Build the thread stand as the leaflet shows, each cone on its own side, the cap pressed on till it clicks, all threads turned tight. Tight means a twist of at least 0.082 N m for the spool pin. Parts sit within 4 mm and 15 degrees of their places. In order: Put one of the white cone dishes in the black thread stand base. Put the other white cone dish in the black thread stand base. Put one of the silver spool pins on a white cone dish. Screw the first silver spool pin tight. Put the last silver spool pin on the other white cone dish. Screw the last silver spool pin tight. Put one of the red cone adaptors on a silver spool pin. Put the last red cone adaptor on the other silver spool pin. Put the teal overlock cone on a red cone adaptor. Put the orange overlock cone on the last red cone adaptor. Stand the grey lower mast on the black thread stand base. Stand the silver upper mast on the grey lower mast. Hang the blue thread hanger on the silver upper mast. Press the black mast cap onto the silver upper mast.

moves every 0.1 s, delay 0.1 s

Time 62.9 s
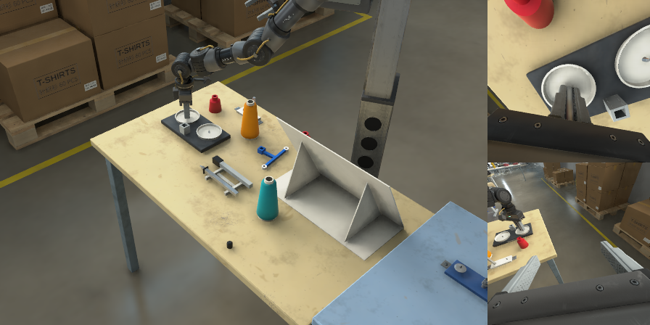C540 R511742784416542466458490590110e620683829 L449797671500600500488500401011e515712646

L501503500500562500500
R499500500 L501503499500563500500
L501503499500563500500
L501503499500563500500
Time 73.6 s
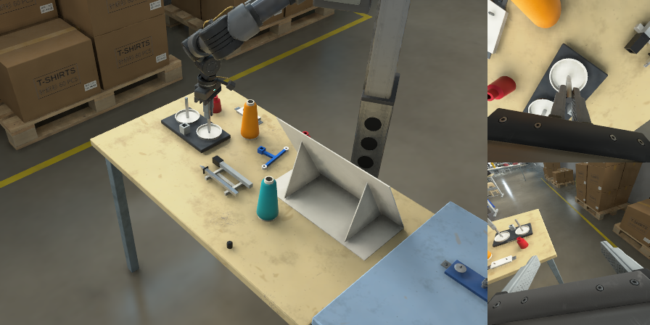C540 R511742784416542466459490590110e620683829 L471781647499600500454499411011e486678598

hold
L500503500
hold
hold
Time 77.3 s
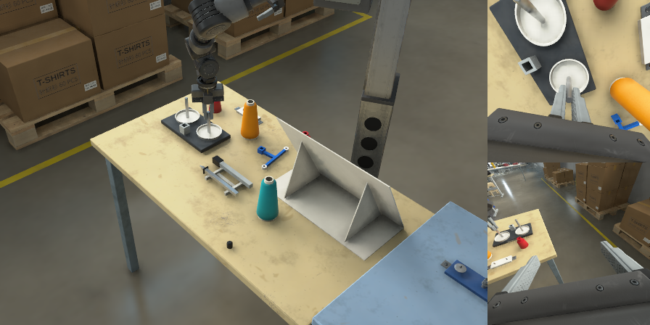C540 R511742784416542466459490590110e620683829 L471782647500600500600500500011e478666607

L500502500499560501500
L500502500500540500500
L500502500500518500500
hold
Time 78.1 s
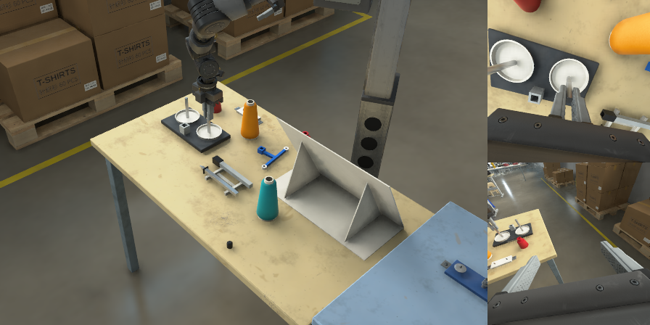C540 R511742784416542466459490590110e620683829 L471783647500600500572500430021e477664608

hold
L501499500500496500500
L501499500500477500500
L501500500500456500500
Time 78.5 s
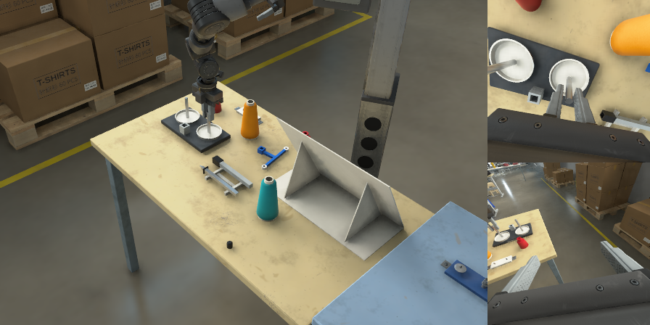C540 R511742784416542466459490590110e620683829 L471783647500600500578500438020e477665608

L500501499500442500500
L500500500500438500500
L499500500500438501500
L500500500501438501500
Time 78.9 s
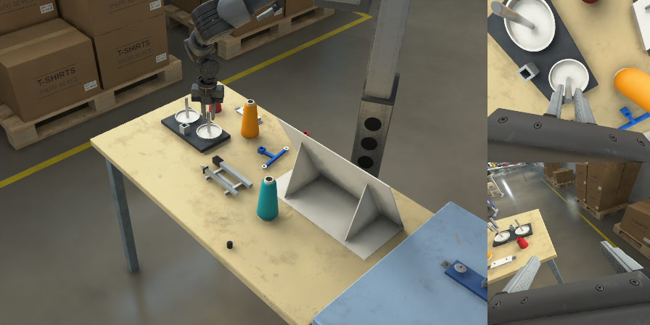C540 R510742784416542466458490590110e620683829 L471783647500600500599500513020e481670603

L500500500501438500500
L500500500501438500500
L500500500500438500500
L501500500500438500500
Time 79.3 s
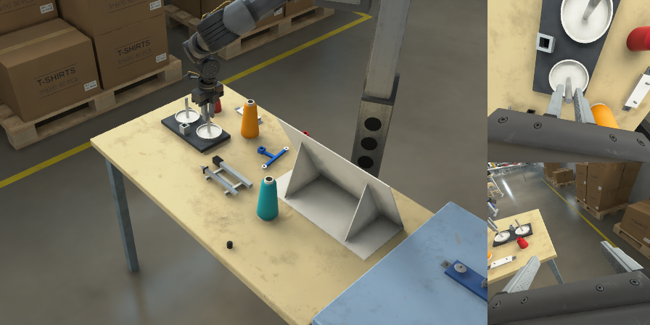C540 R511742784416542466458490590110e620683829 L471783647499600500557500582020e484676600

L500500500500438500500
L500500500501438500500
L500500500501438500500e507510496
L500500499500438500500
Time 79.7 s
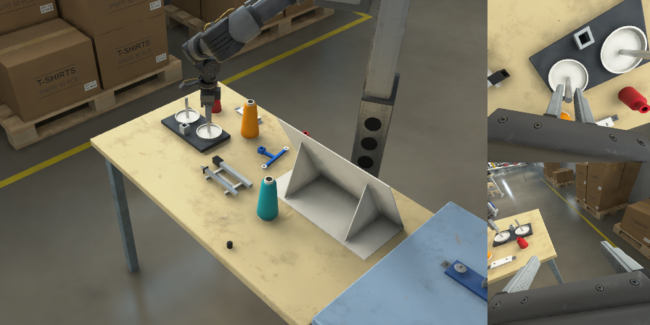C540 R511742784416542466458490590110e620683829 L471783647499600501477499597020e488681597

L500500500500438500500
L500501500500438500500
L500500500501437500500
L500500501501438500500
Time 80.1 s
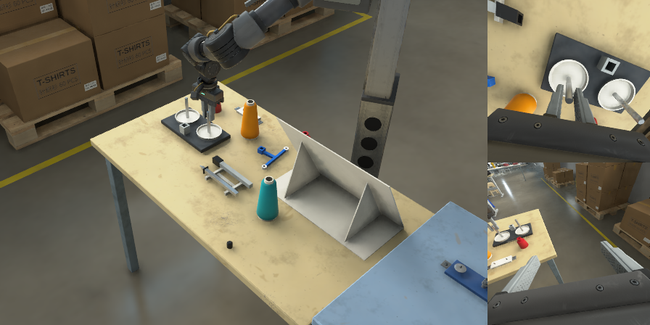C540 R510742784416542466458490590110e620683829 L471783647499600500413499549020e491685596

L501500500501438500500
L500500500500438500500
L500500500500438499500
L500500500501437499500
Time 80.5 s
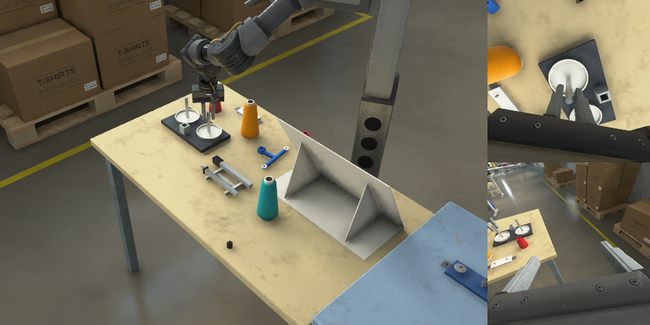C540 R511742784416542466458490590110e620683829 L471783647499600500405499467020e496690596

L500501500501438500500e508509500
L500500500500439500500
L500500500500438500500
L501500500500441500500
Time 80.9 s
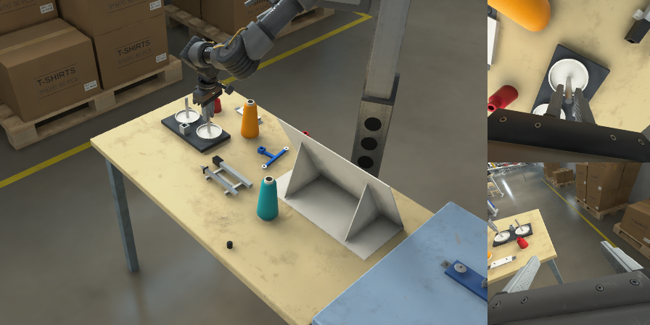C540 R511742784416542466458490590110e620683829 L471783647499600500461500408020e499694596

L501501500500461500500
hold
L500500500500497500500
L500499500500500500480
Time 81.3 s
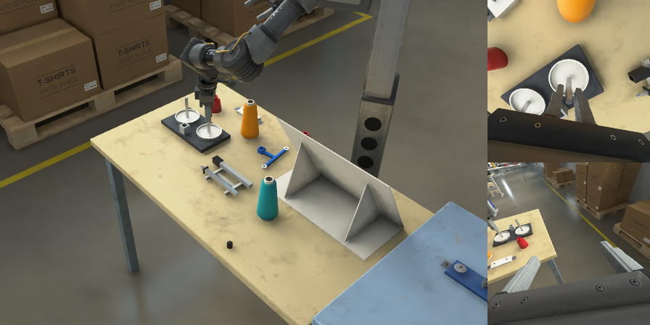C540 R511742784416542466459490590110e620683829 L471783647499600500494500400020e501696597

hold
hold
hold
hold
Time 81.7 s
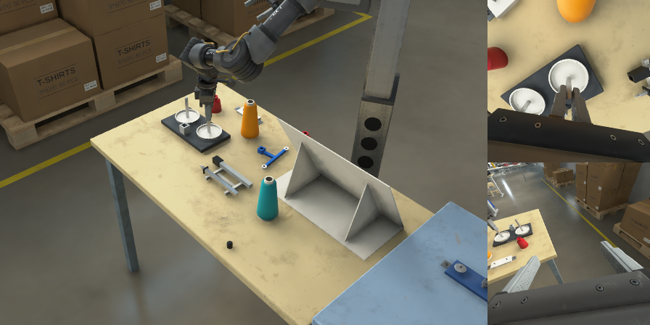C540 R511742784416542466458490590110e620683829 L471783647499600500494500400011e501696596

hold
L500500500500504500500
L500500500500523500500
L500500500500545500500
L500500500500559500500
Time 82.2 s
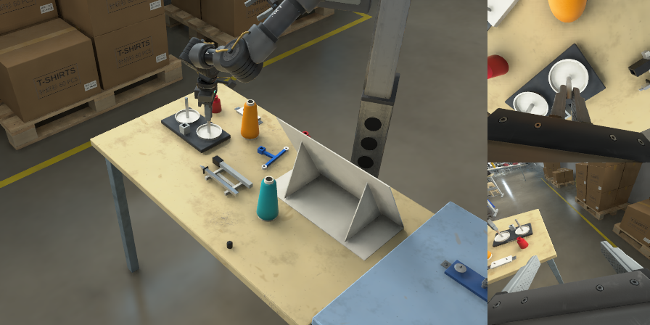C540 R511742784416542466458490590110e620683829 L471783647499600500466500406011e500695596

L500500500500562500500
L500500501500562500500
L500500501499562500500
L500500501499562501500e488486501
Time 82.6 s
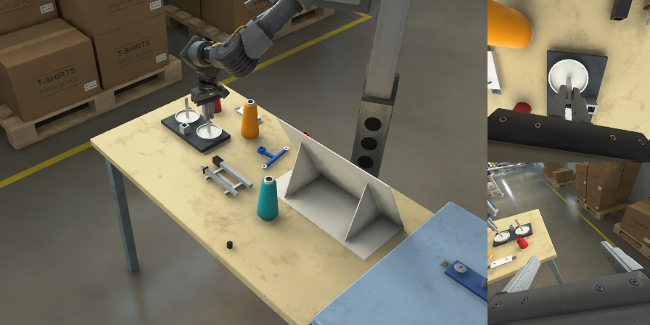C540 R511742784416542466459490590110e620683829 L471783647500600500408500461011e496691596

L500500501499562501500
L500500501499562501500
L500500501499562501500
L500500501499563501500
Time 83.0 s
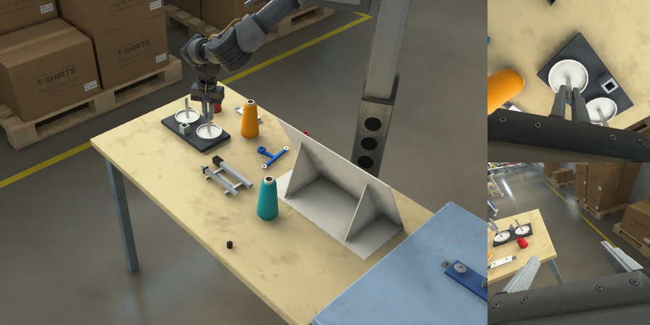C540 R510742784416542466458490590110e620683829 L471783647500600500405500532011e493686596

L501500501500563501500
L501500501500562501500
L501500501500562500500
L501500501500563501500
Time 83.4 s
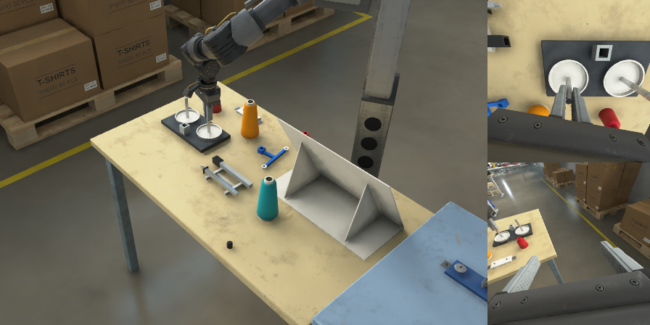C540 R510742784416542466459490590110e620683829 L470783647500600500471500596011e488681597

L501500501500562501500e489486505
L501500500500562500500
L501500500500562500500
L501500500500562500500
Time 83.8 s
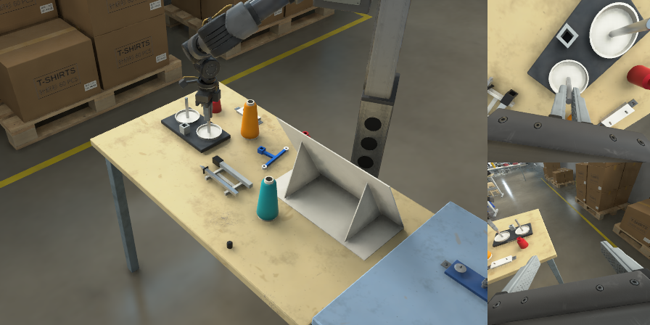C540 R511742784416542466459490590110e620683829 L471783647499600500551500586011e484676600

L501500500499562500500
L501500500499563500500
L501500499499563500500
L501500499499562501500
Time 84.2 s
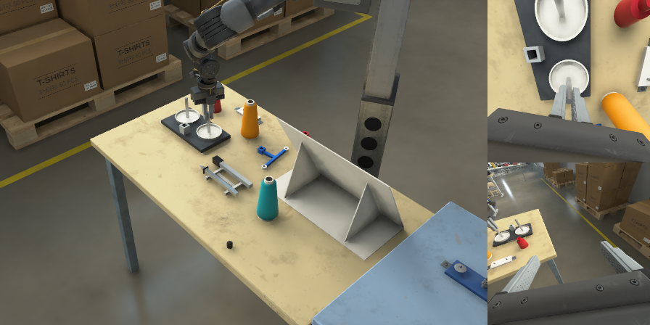C540 R510742784416542466459490590110e620683829 L471783647500600501598500520011e481671602

L500500499499562501500
L500500499499562501500e491485513
L500500499499559501500
L500500499499539501500
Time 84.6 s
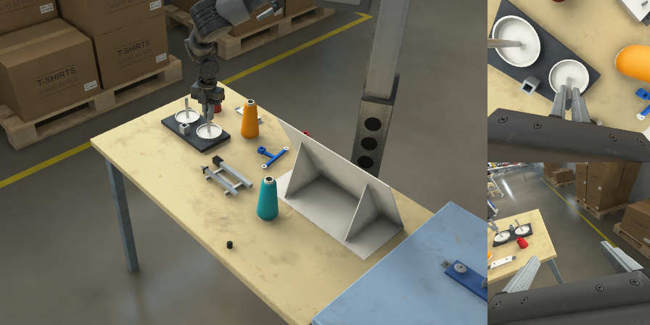C540 R511742784416542466459490590110e620683829 L471783647500600501581501442011e478666607

L500500499500517501500
L500500499500503500500
hold
hold
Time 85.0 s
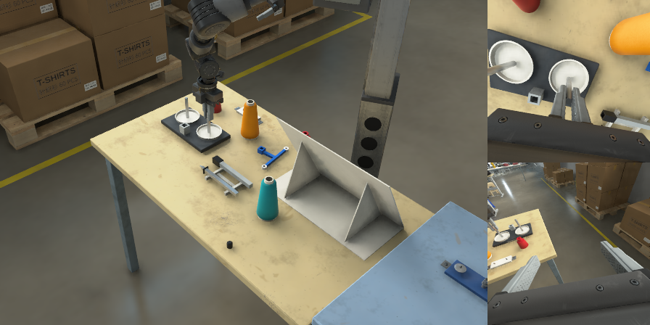C540 R510742784416542466459490590110e620683829 L471783647500600500571500430011e477665608

hold
L500500500500500501510
hold
hold
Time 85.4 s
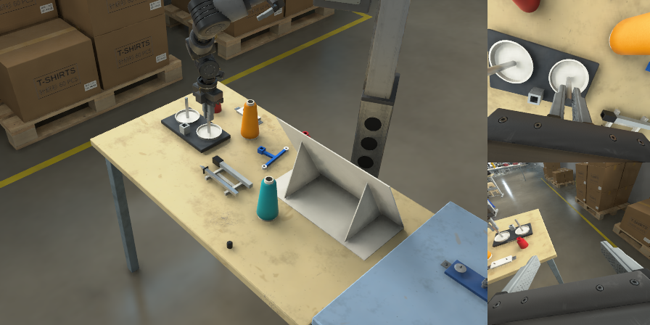C540 R510742784416542466458490590110e620683829 L471783647499600500571501430021e477665608

hold
L500500500500487500500
L500500500500465500500
L499500500501447500500
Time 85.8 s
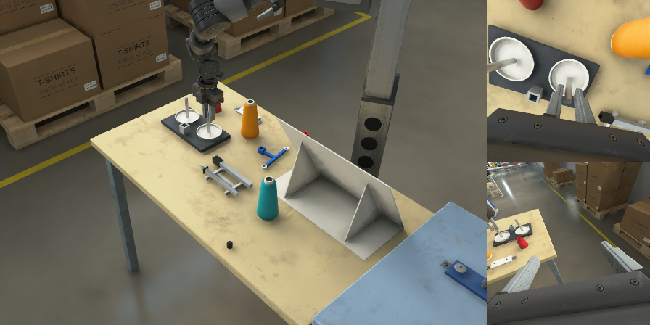C540 R510742784416542466458490590110e620683829 L471783647499600500583501445021e478666607

L500500501501439500500
L500500500501438500500
L500500500500438500500
L500500499500438500500
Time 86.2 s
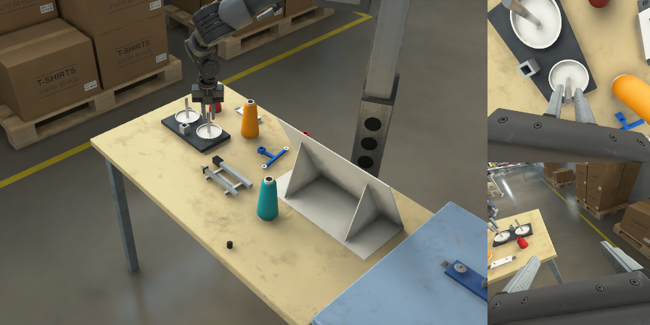C540 R511742784416542466458490590110e620683829 L471783647499600500597501524021e482672602

L500500500501438500500
L500500499501438500500e507510493
L500500500501438500500
L500500500500438500500
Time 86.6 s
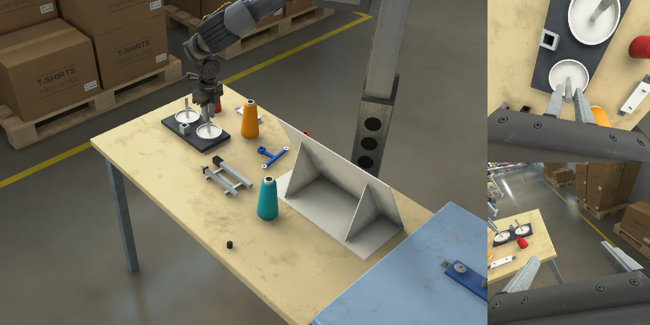C540 R511742784416542466458490590110e620683829 L471783647499600501548500588021e485676599

L501500500500438500500
L500500500500438500500
L500500500501438500500
L500500500501438500500
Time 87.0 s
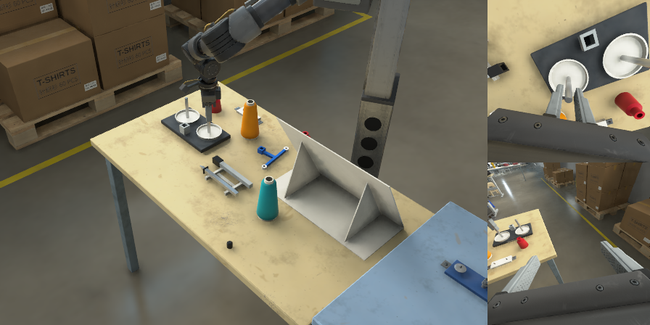C540 R511742784416542466458490590110e620683829 L471783647499600500467499595021e488681597

L500500500501438500500
L500500500500437500500
L500500500500437499500
L501500501500439499500e507510500
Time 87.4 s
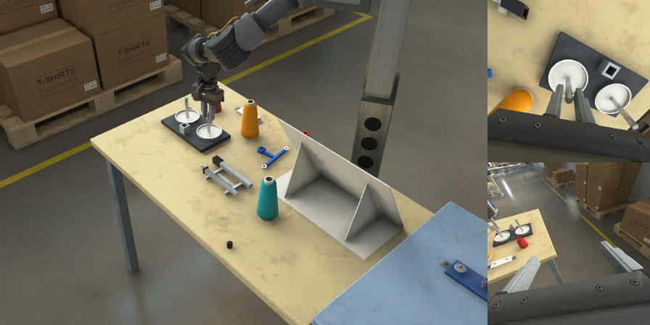C540 R511742784416542466458490590110e620683829 L471783647499600500408499539021e492686596

L500500500500438500500
L500500500500438500500
L500500499501437500500
L500500500501437500500
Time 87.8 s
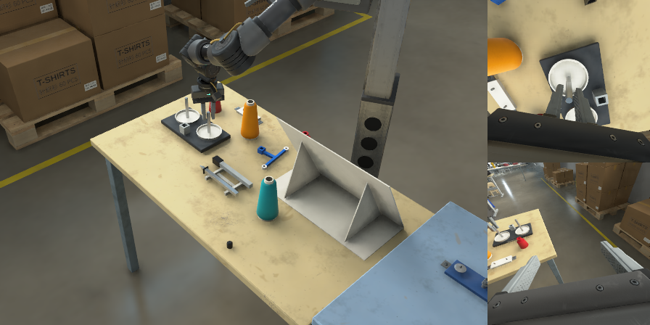C540 R510742784416542466458490590110e620683829 L471783647500600500409500458021e496691596

L500500500500437500500
L500500501500438500500
L501501501500439500500
L500501500500450500500e507507501
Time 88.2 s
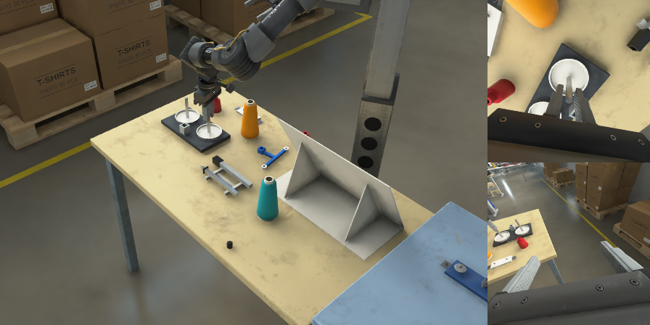C540 R510742784416542466458490590110e620683829 L471783647499600500470500405021e500696596

L500500499500473500500
L500500499500491500500
L500500500
L500500500500500500479
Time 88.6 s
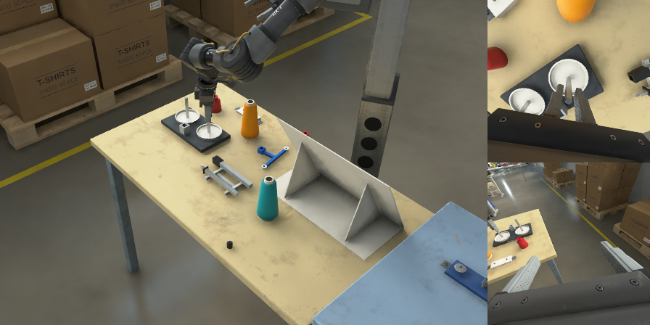C540 R510742784416542466459490590110e620683829 L471783647499600500495500400021e501696597

hold
hold
hold
L500500500500513500500
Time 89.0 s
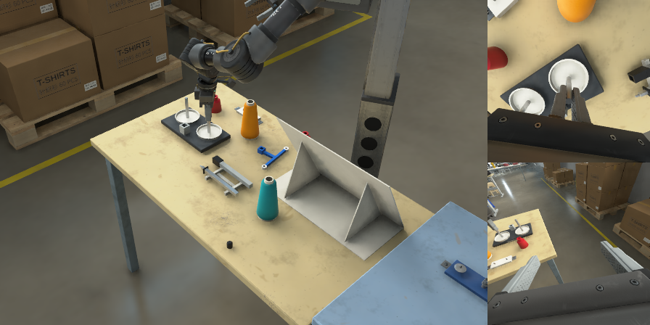C540 R510742784416542466459490590110e620683829 L471783647499600500494500400011e501696597

L500500500500535500500
L500500500500553500500
L500500500500561500500
L500500500500562500500
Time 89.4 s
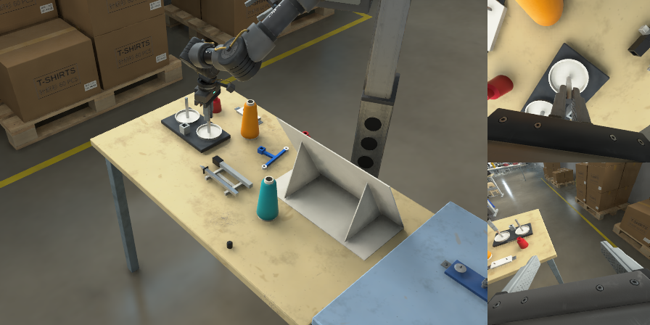C540 R511742784416542466458490590110e620683829 L471783647500600500440500420011e498693596

L500500500499563500500
L500500500499562501500
L500500500500562501500
L500499500499562501500e488486501
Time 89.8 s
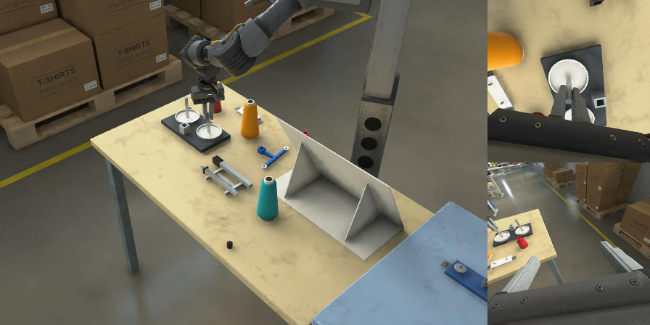C540 R510742784416542466459490590110e620683829 L471783647500600501400500491011e495689596

L500500500499562501500
L500500500499562501500
L500499500499563501500
L500499500500563501500
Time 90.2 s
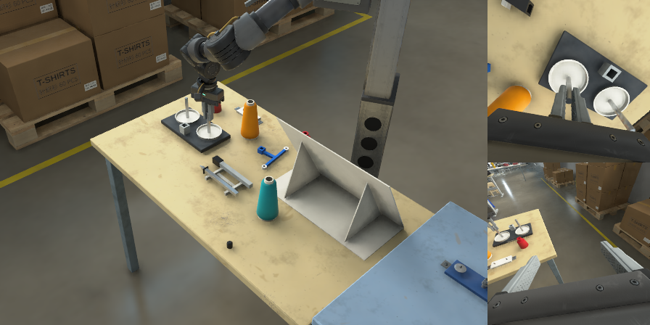C540 R511742784416542466459490590110e620683829 L471783647500600500427500568011e490684597

L501499500500562501500
L501499500500562501500
L501499500500563501500e489486505
L501499500500562500500
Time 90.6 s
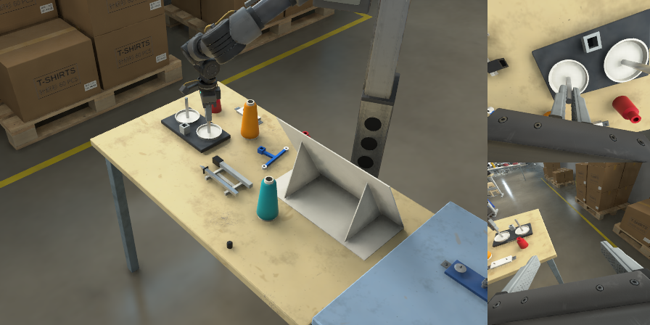C540 R510742784416542466459490590110e620683829 L471783647499600500501500600011e487679598

L501499500500562500500
L501499500500562500500
L501499500500563500500
L501499500499563501500
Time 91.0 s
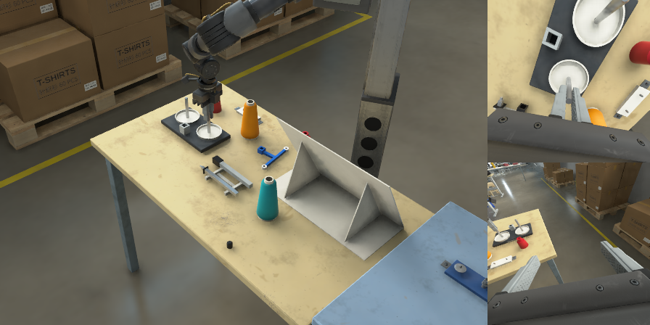C540 R510742784416542466459490590110e620683829 L471783647500600500575500566011e483674600

L501499500499562501500
L500499500499562500500
L500499500499562500500e490485513
L500499500499562501500
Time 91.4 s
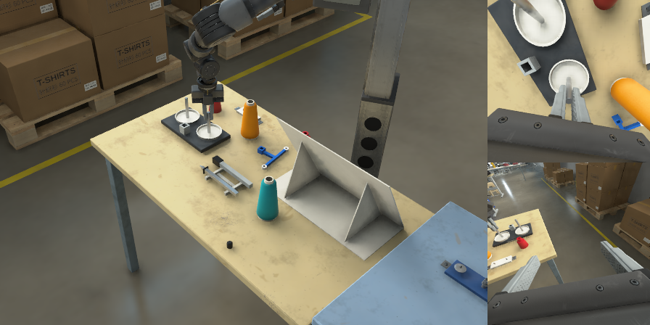C540 R510742784416542466459490590110e620683829 L471783647500600500599500489011e480670604

L500499500499563501500
L500499500500549501500
L500499500500527501500
hold
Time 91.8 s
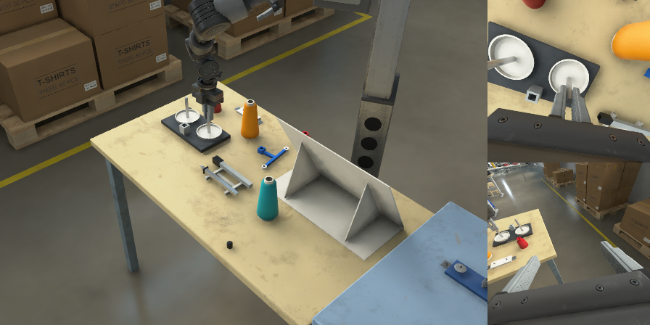C540 R510742784416542466459490590110e620683829 L471783647500600500572500431011e477666608

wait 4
L500498500
hold
hold
L500498501500500501510
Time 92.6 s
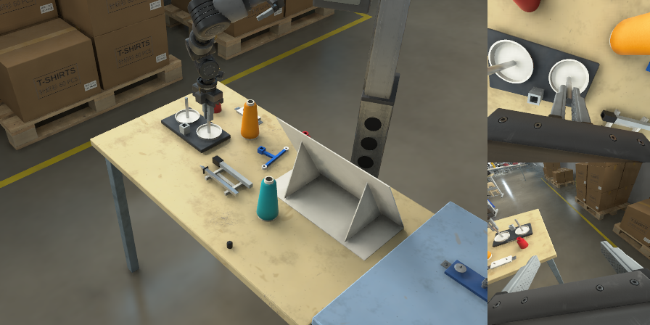C540 R510742784416542466458490590110e620683829 L471783647500600500572500430011e477666608

L500498501500500501509
hold
L500500499500500500500
L500501499500488500500
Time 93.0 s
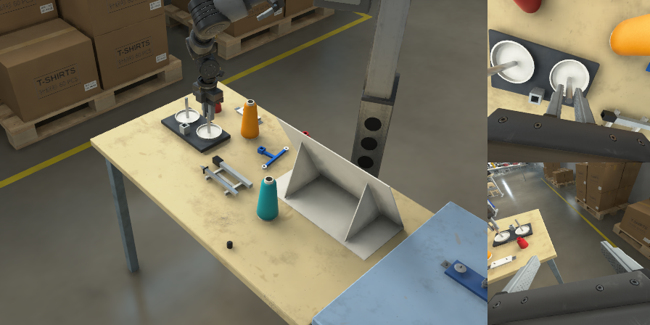C540 R511742784416542466459490590110e620683829 L471783647499600500572501430020e477665608

L500501499500466500500
L501500500500447500500
L500499500501439500500
L500500500501437500500
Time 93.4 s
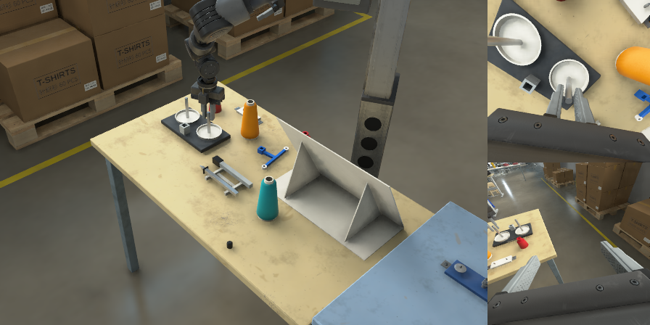C540 R510742784416542466458490590110e620683829 L471783647499600500598501481020e480669604

L500500500501437500500
L500501500500438500500
L500500500500437500500e507510493
L500500500500437500500
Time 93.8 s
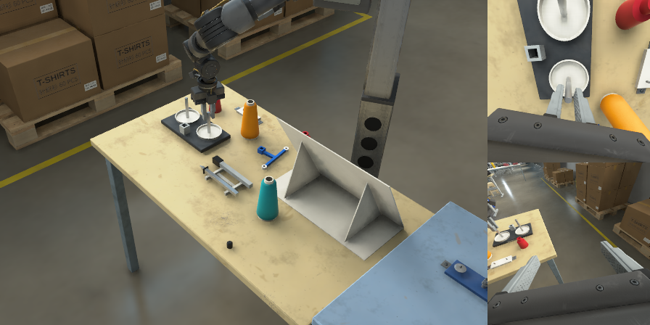C540 R510742784416542466458490590110e620683829 L471783647499600500579501561020e483674601

L500499500501439500500
L500500500501439500500
L500500500500438500500
L500500500500438500500
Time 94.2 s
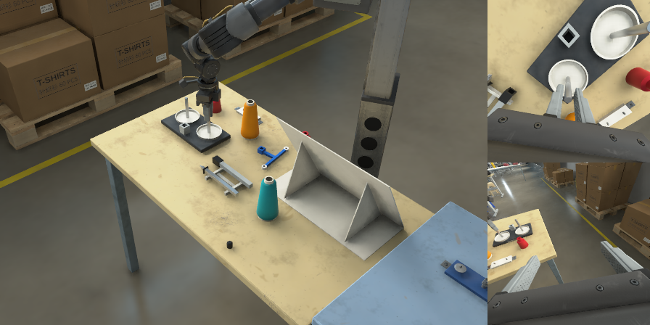C540 R511742784416542466458490590110e620683829 L471783647499600500509500600020e486679598

L500500500500437500500
L500501499500438500500
L501500500501437500500
L501500500501438500500e508510498
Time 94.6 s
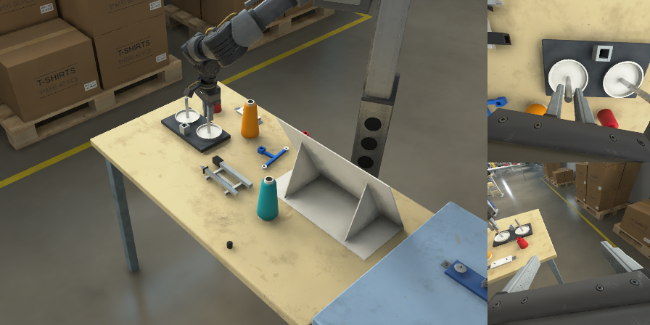C540 R510742784416542466458490590110e620683829 L471783647499600500432499573020e490684597

L500500500501438500500
L500500500500438500500
L500500501500437500500
L500500501500438500500
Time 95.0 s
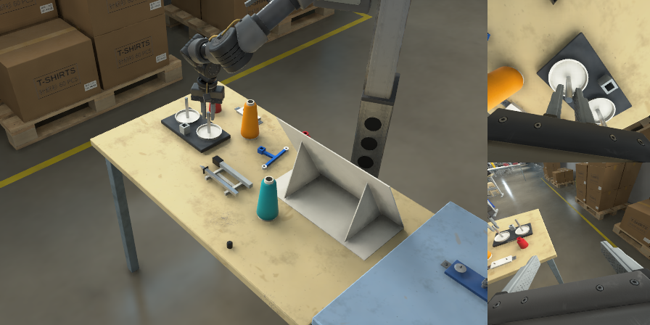C540 R510742784416542466458490590110e620683829 L471783647499600500400499499020e494688596

L500500500501438500500
L500500499501438500500
L500500499501437500500
L500500500500438500500
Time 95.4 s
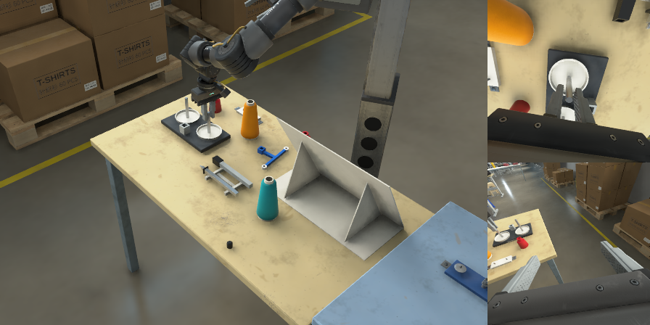C540 R511742784416542466458490590110e620683829 L471783647499600500434500425020e498693596

L501500501500438499500e508510503
L500500501500451499500
L499500500500473500500
hold
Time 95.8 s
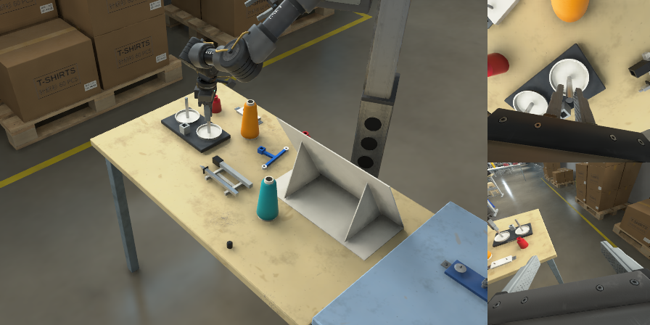C540 R511742784416542466459490590110e620683829 L471783647500600500493500400020e500696597

hold
L500500500500500500480
hold
hold
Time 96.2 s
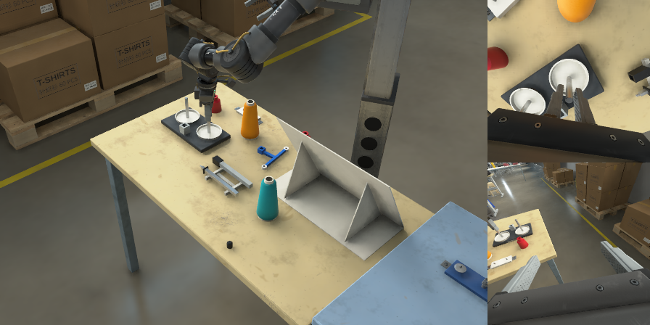C540 R511742784416542466458490590110e620683829 L471783647499600500494500400012e501696597

hold
L500500501500513500500
L500500501500535500500
L500500501500553500500
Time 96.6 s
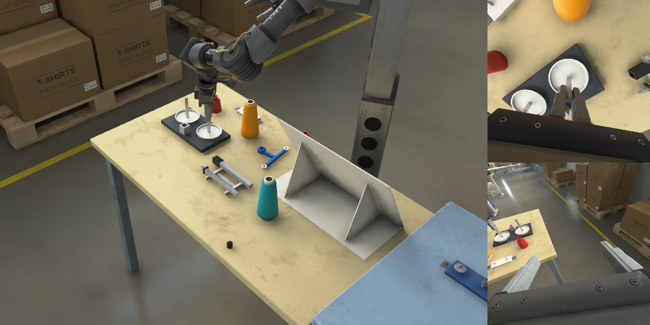C540 R511742784416542466458490590110e620683829 L471783647499600500476500403011e500695597

L500500501500561500500
L500500501500563500500
L500500501500563500500
L500500501500562500500e488486500
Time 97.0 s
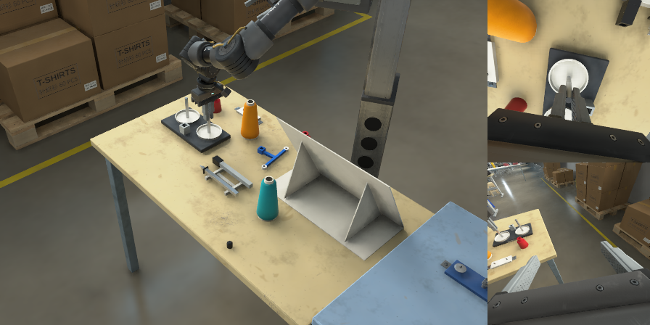C540 R511742784416542466458490590110e620683829 L471783647500600500412500452011e496691596

L500500501499562501500
L500500501499563501500
L500500501499562501500
L500500501500562500500
